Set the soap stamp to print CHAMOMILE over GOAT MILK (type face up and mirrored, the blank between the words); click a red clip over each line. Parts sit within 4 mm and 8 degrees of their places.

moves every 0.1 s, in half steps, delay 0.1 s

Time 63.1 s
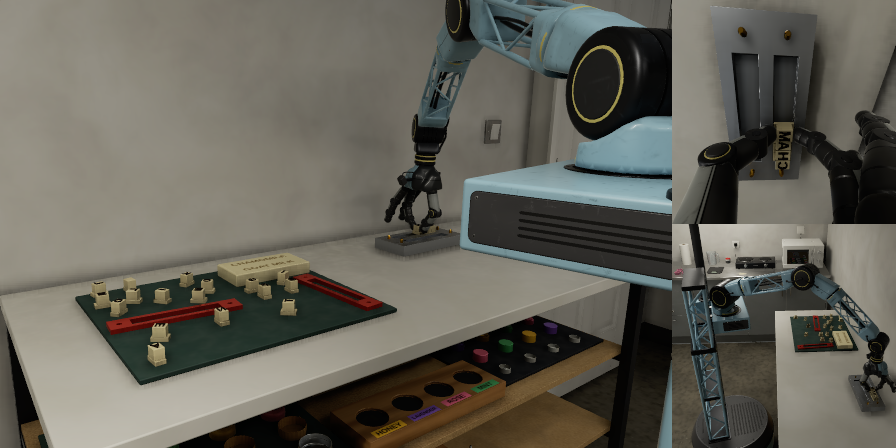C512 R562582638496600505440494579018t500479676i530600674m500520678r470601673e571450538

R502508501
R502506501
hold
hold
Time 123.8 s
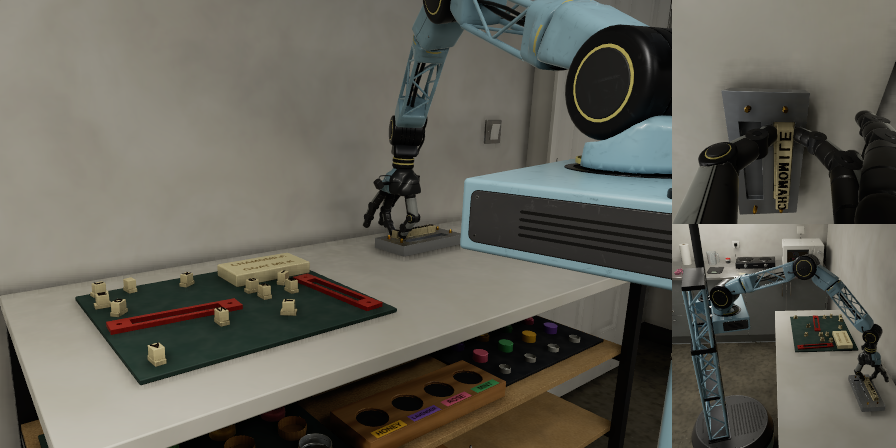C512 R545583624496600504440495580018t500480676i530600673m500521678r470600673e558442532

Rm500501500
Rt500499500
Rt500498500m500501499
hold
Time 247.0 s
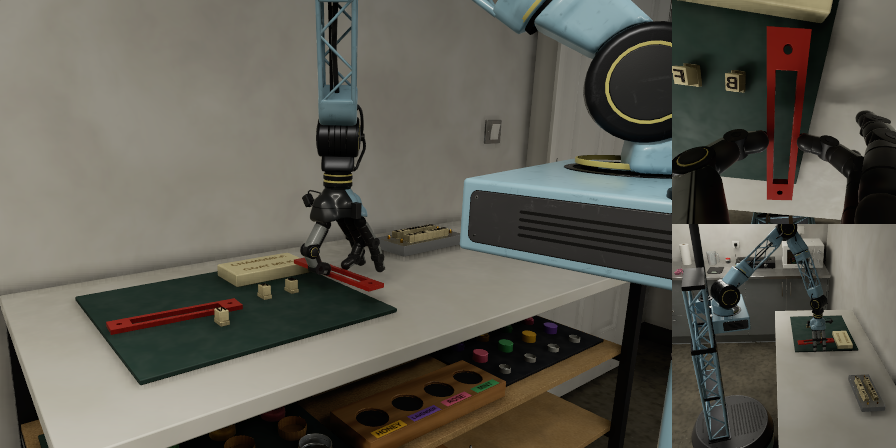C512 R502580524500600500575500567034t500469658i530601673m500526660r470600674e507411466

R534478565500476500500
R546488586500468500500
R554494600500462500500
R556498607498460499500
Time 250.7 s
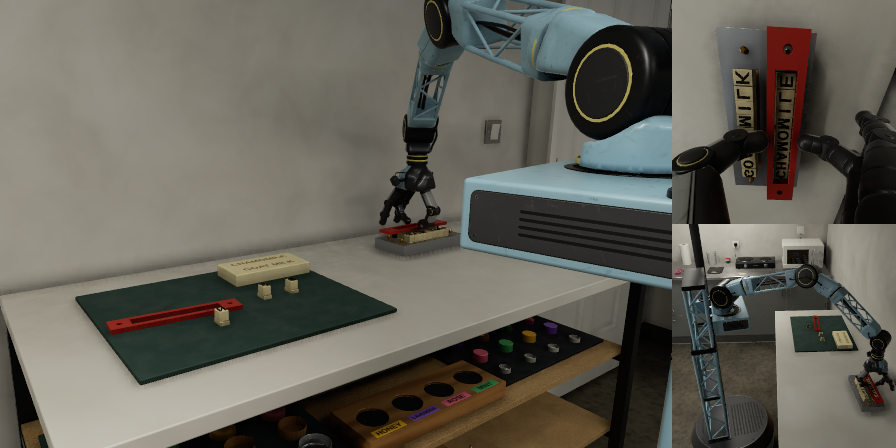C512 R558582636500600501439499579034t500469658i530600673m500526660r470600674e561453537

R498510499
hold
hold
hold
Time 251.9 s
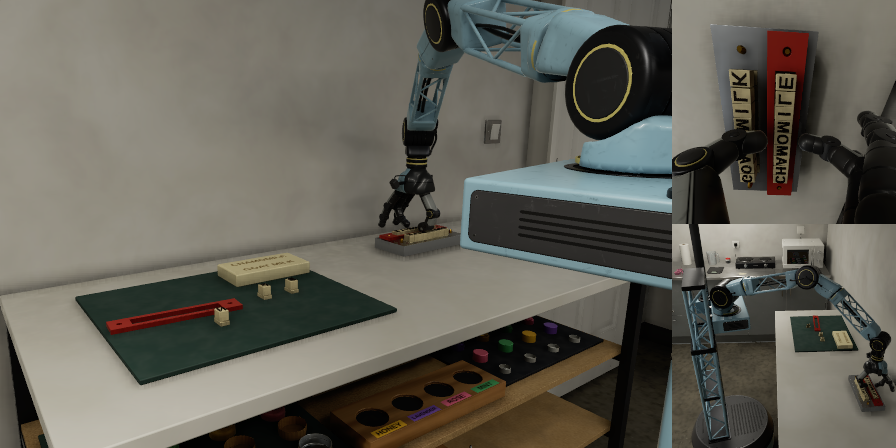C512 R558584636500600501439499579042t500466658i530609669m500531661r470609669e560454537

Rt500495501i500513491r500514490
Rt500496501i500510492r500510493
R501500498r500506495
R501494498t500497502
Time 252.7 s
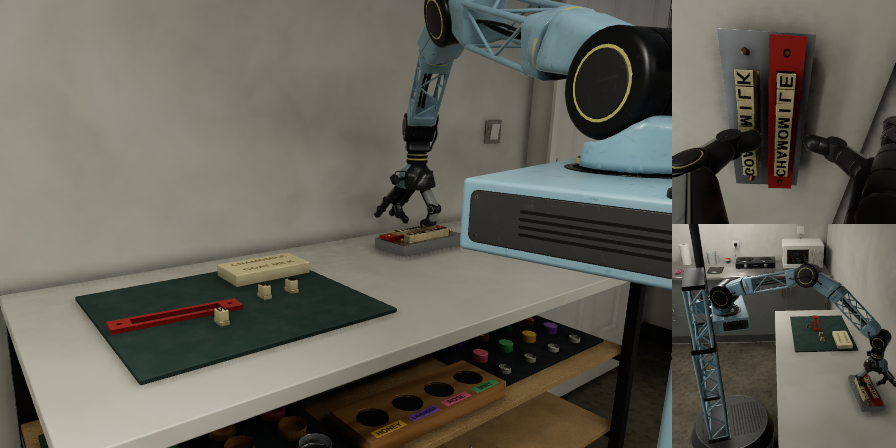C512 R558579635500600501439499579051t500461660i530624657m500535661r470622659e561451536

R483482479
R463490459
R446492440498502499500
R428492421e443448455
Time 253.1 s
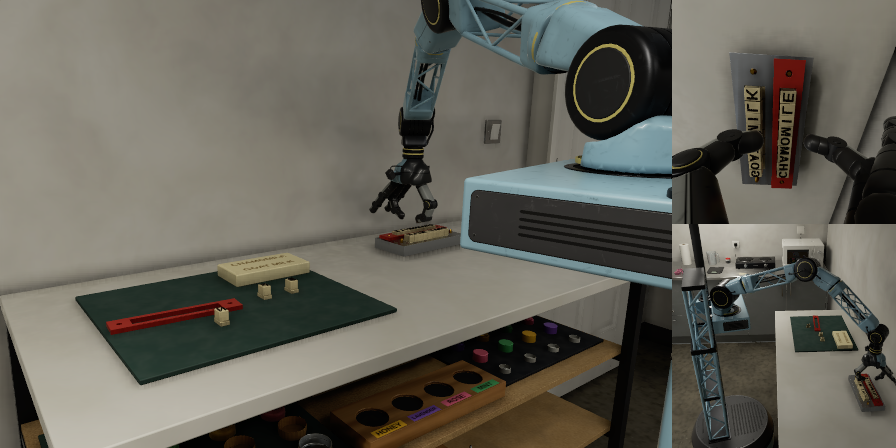C512 R551576628500600501439499579049t500463658i530624657m500535661r470622659e556443531

R418496407500502500500e436444448
R410500400500502500500
R410498400
R410500400498502499500
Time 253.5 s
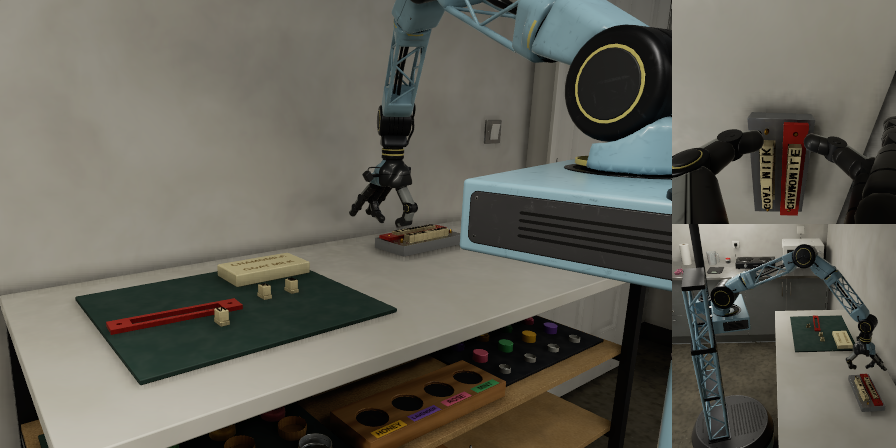C512 R534576607500600501440499580049t500463658i530624657m500535661r470622659e543431520

R410500400
R410500400498502499500
R410498400
R410498400497502501500
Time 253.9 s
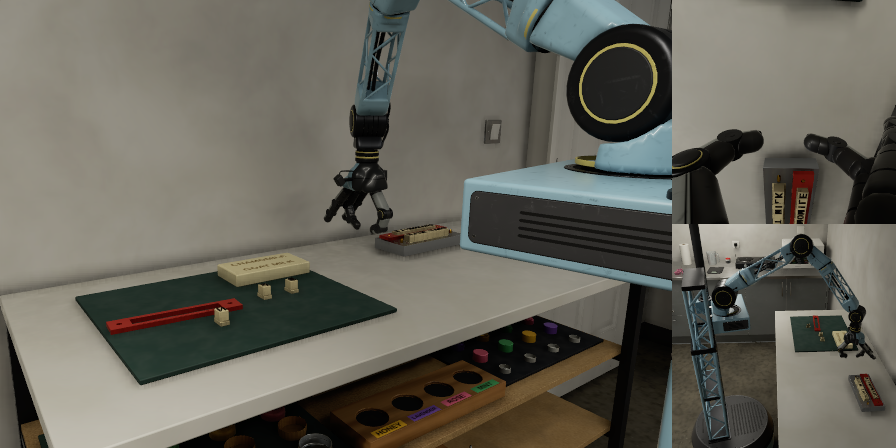C512 R515576586500600501441499581049t500463658i530624657m500535661r470622659e532423508

R410500400e444478439
R410502400
R410504400500502500500
R410504400
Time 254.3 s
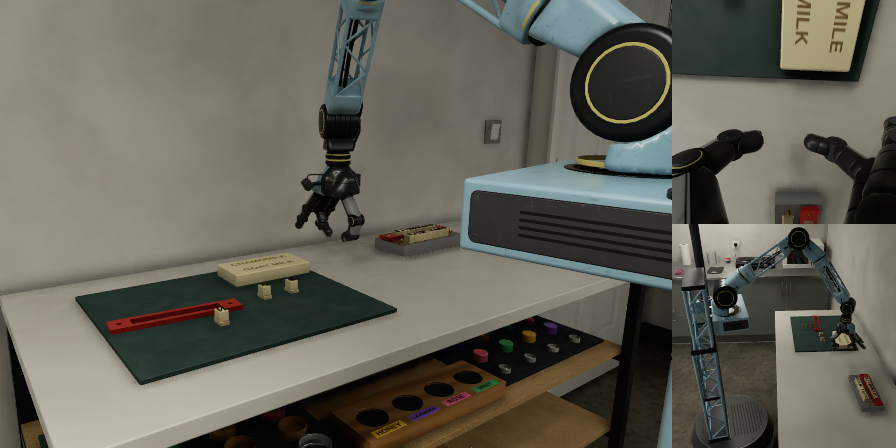C512 R497576565500600501442499582049t500463658i530624657m500535661r470622659e521419495

R412506401500502500500
R410508400498502499500
R410510400
R410512400
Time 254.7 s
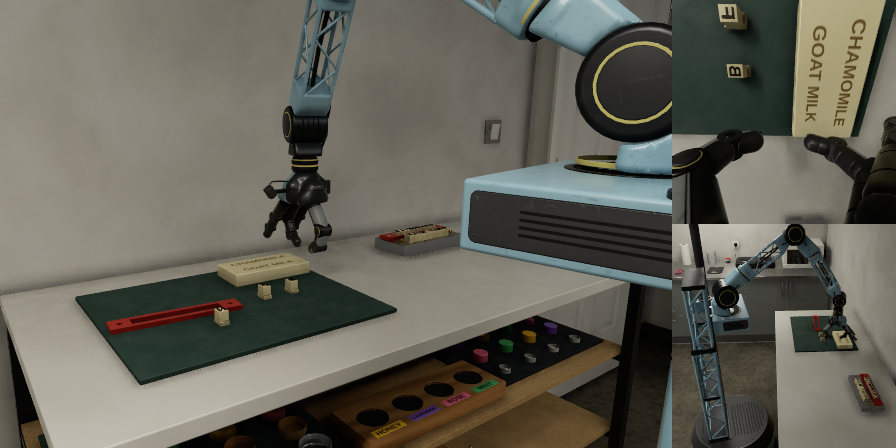C512 R478578544500600501444500583049t500463658i530624657m500535661r470622659e511418481

R412514401500502500500e450508431
R412512401e449510428
R410512400e453512430
R410512400499502502500e455514430
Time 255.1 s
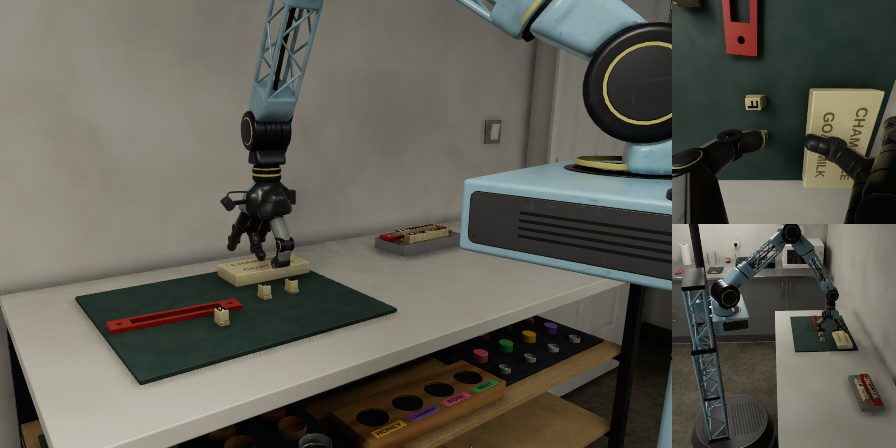C512 R460580523501600501445500583049t500463658i530624657m500535661r470622659e500419466

R412512401
R412512401
R412510401500502500500
R418510407
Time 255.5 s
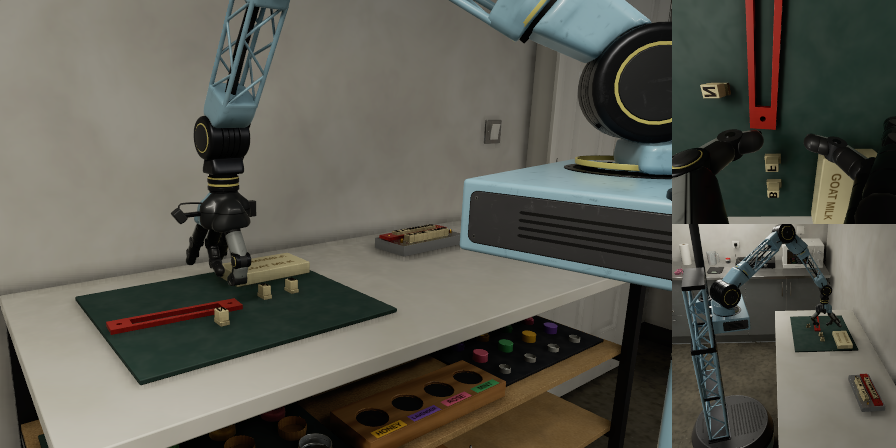C512 R442583502500600500446500584049t500463658i530624657m500535661r470622659e492424451

R425508414
R443506434
R457502452
R477502473499502502500
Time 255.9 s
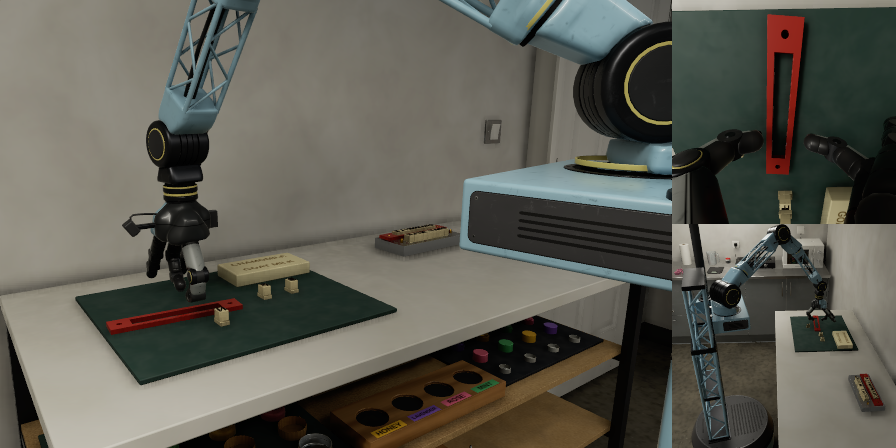C512 R429584487501600500447500584049t500463658i530624657m500535661r470622659e487427440

R489500488
hold
hold
hold
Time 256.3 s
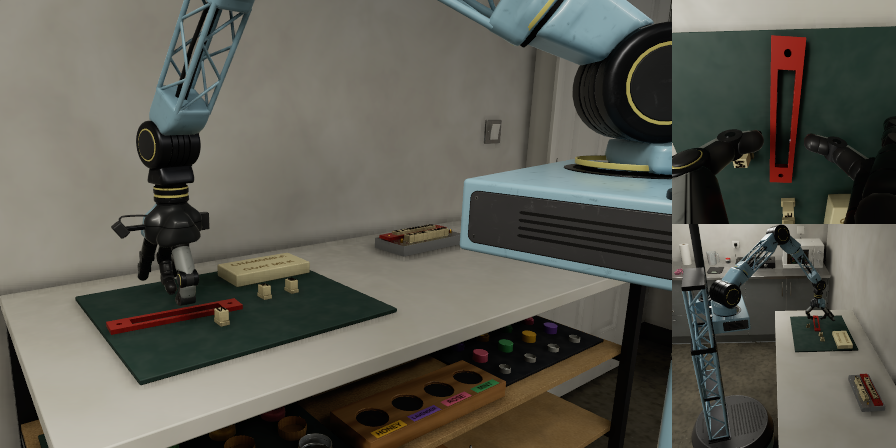C512 R428584486500600500447500585049t500463658i530624657m500535661r470622659e487428440

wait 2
R499512502
R499524502
R499532502
R499528502
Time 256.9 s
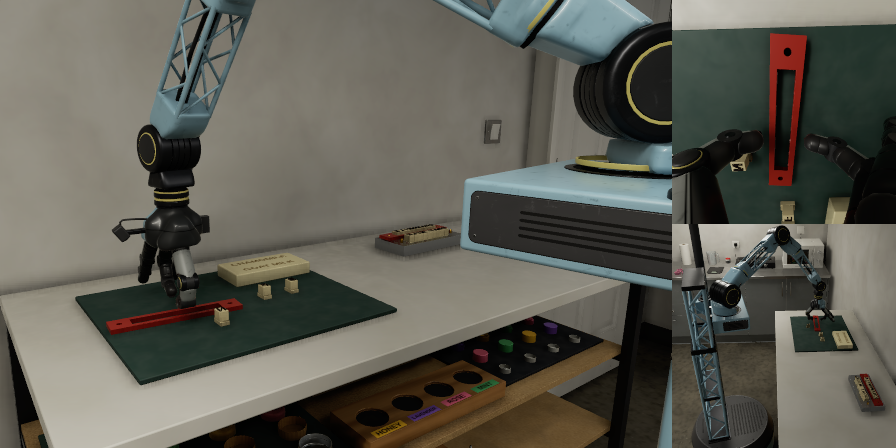C512 R428588486500600500447500585049t500463658i530624657m500535661r470622659e485430441

R500522500
R499516502
R499510502
hold
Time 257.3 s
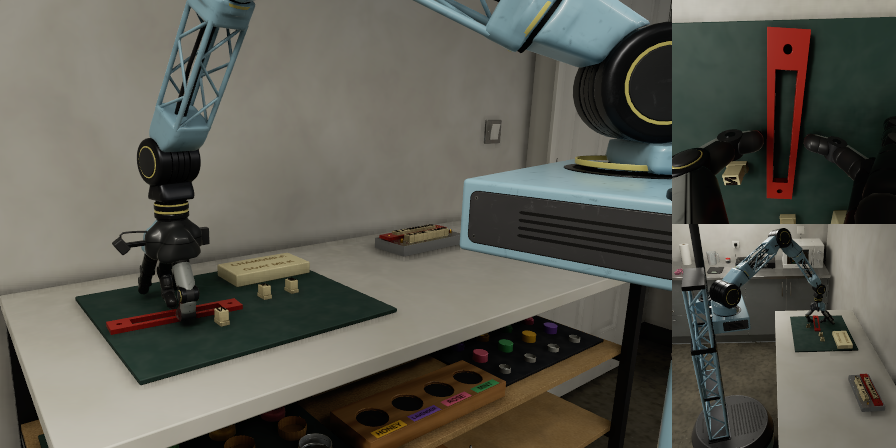C512 R427592486500600500447500585049t500463658i530624657m500535661r470622659e484433442

hold
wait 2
Rt500501500m500498500
Rt500504500m500495500
hold
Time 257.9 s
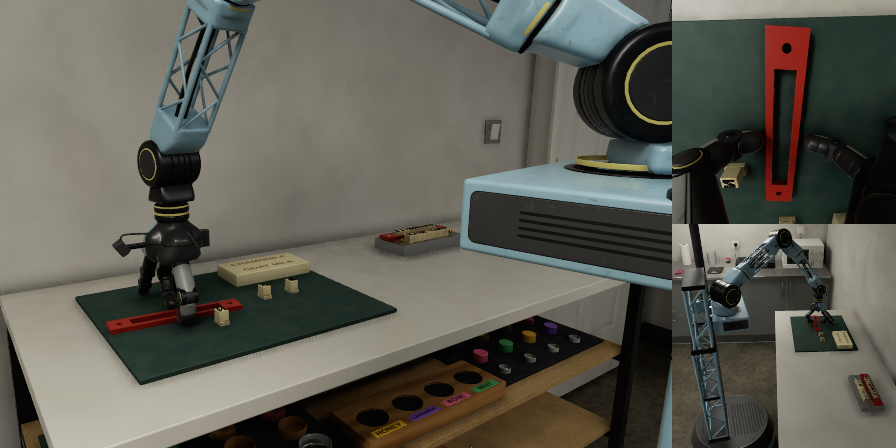C512 R427592486500600500447500585046t500464658i530624657m500533661r470622659e484433442

Rm500496500
Rt500503500m500494500
Rt500506500
Rm500494500
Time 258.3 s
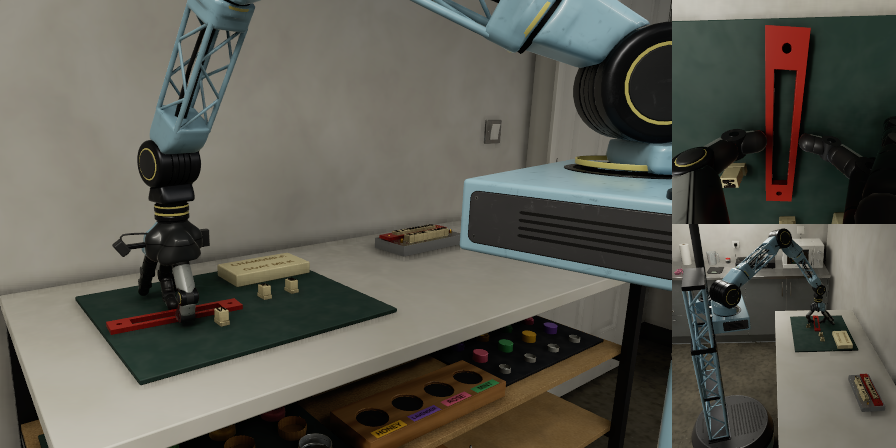C512 R427592486500600500447500585035t500468658i530624657m500527661r470622659e484433442

Rt500500499m500499500
Rt500501499i500498502m500496498r500501499
R500502500t500502498i500493506m500494496r500497502
Ri500493506m500494497r500494505
Rt500504499i500492506r500494505
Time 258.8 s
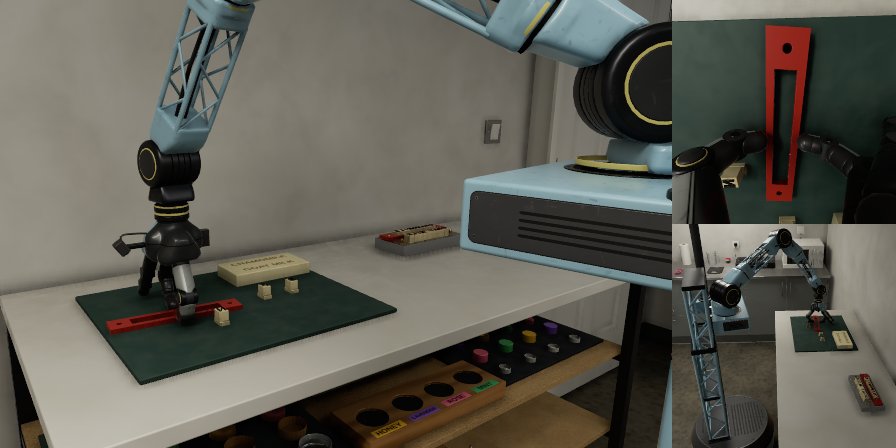C512 R427592486500600500447500585034t500468658i530621661m500526660r470618663e484433442

Ri500492506m500495499r500496503
R500494500i500492506
R500486500i500492505r500498501
R500478500i500492505r500498501
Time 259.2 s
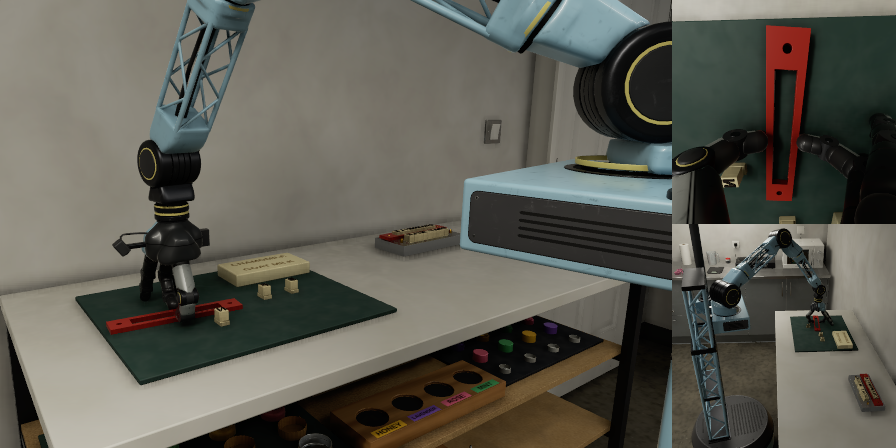C512 R427592486500600500447500585034t500469658i530611668m500526660r470612667e484432441

R502470501r500496502e507482486
R502460501i500494503r500495503e510476485
R502456501r500494504
R507456507i500496502r500494503
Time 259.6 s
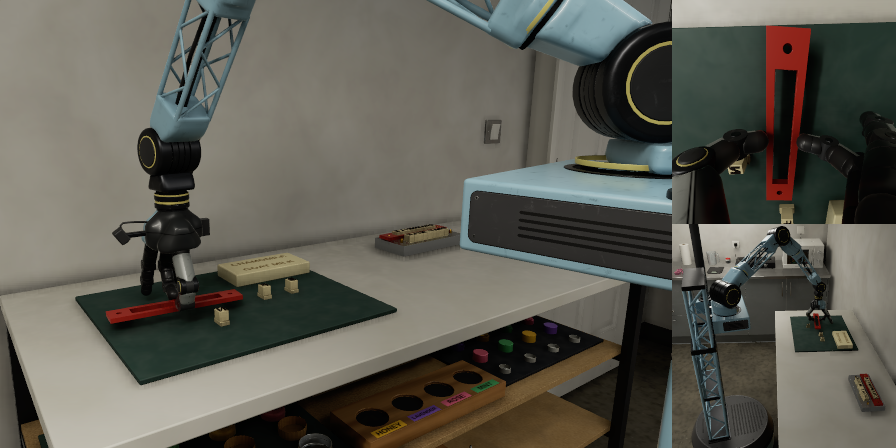C512 R427585486500600500447500585034t500469658i530603672m500526660r470607670e487427439

R519462518
R536470536
R553476554500498500500r500498501
R572488572
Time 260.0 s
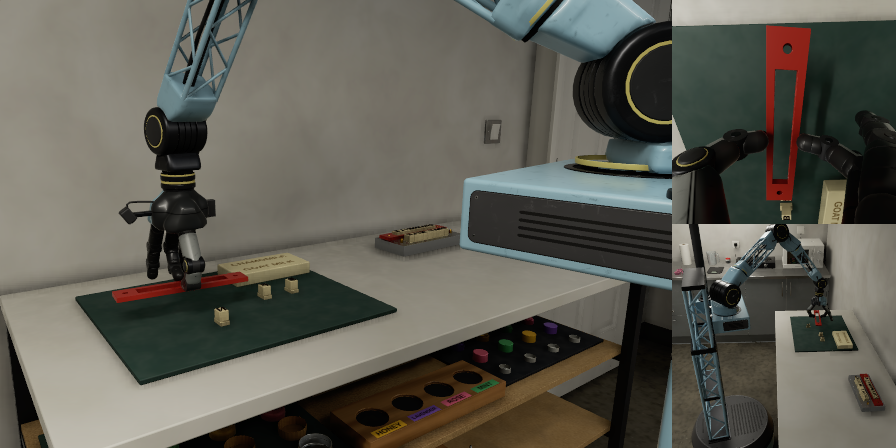C512 R433578491500600500447500585034t500469658i530600674m500526660r470602673e491421443

R582494583498498499500
R589498587
R589498587500498500500
R589498587e534488561
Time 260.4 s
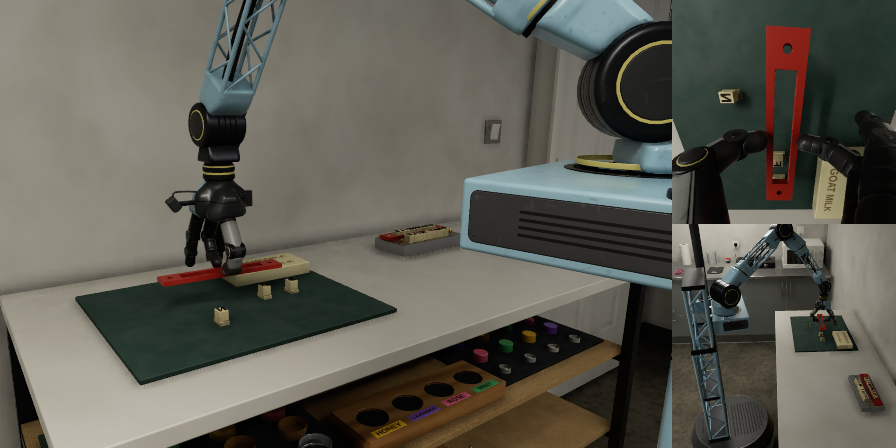C512 R449576509500600500446500584034t500469658i530600674m500526660r470600674e499417457

R590500588501498498500
R589500587
R589500587
R590498588500498500500
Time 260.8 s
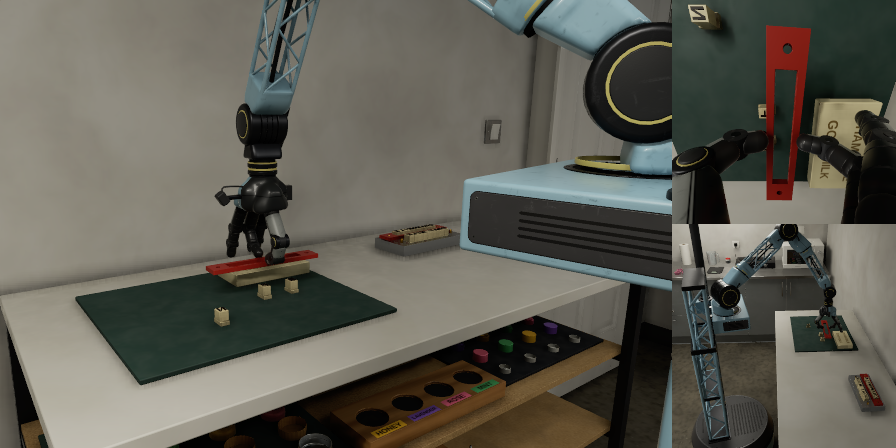C512 R468577527500600500445500583034t500469658i530600674m500526660r470600674e506415470

R590498588
R589500587500498500500
R587500586
R589500587501498498500e542508559
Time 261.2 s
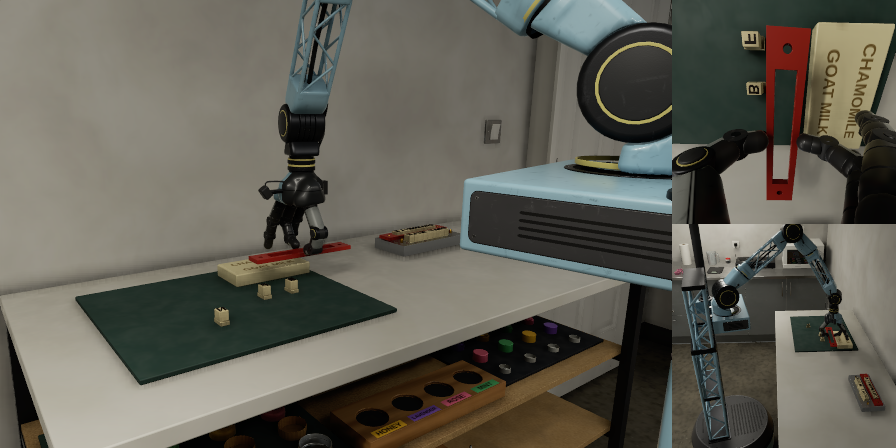C512 R486577545500600500443500582034t500469658i530600674m500526660r470600674e516415485

R589500587e542510556
R590500586500498500500e545512559
R590502586e548514561
R589502587e550516559
